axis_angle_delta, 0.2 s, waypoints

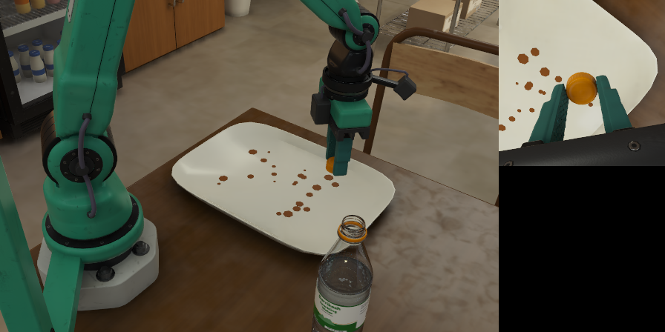R 367 75 115, 0 0 -100, 3 -100 0, 31. Camera 141 -616 626, 10 80 -59, 99 -12 1

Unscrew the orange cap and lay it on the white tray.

position: 0.3 1.5 -5.3; rotation: 0.00 0.00 1.00 2.5; gripper: 0.0
